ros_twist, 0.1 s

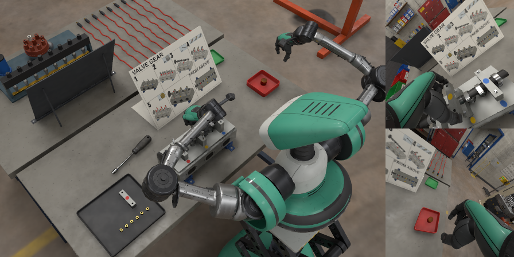R 472 -399 250, 0 0 -100, 97 -25 0, 23, tips 15 21 125, 15 73 125, 6 44 74, -10 40 66, -21 39 59. L 456 95 192, 0 0 -100, -100 -5 0, 55, tips 15 0 125, 15 -96 127, 7 -45 63, -10 -43 56, -22 -42 51. Base. Camera -263 698 1404, 47 -38 -80, -65 -76 -2

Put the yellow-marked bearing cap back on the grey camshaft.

right_twist: {linear: {x: 0.000, y: 0.000, z: 0.000}, angular: {x: 0.00, y: 0.00, z: 0.00}}
right_gripper: {position: 0.023}
right_thumb: {thumb_x: 0.000, thumb_y: 0.000, thumb_z: 0.000}
right_index: {index_x: 0.000, index_y: 0.000, index_z: 0.000}
right_middle: {middle_x: 0.000, middle_y: 0.000, middle_z: 0.000}
right_ring: {ring_x: 0.000, ring_y: 0.000, ring_z: 0.000}
right_little: {little_x: 0.000, little_y: 0.000, little_z: 0.000}
left_twist: {linear: {x: -0.005, y: -0.005, z: -0.019}, angular: {x: 0.00, y: 0.00, z: 0.04}}
left_gripper: {position: 0.040}
left_thumb: {thumb_x: 0.000, thumb_y: 0.000, thumb_z: 0.000}
left_index: {index_x: 0.000, index_y: 0.000, index_z: 0.000}
left_middle: {middle_x: 0.000, middle_y: 0.000, middle_z: 0.000}
left_ring: {ring_x: 0.000, ring_y: 0.000, ring_z: 0.000}
left_little: {little_x: 0.000, little_y: 0.000, little_z: 0.000}
cmd_vel: {linear: {x: 0.000, y: 0.000}, angular: {z: 0.00}}
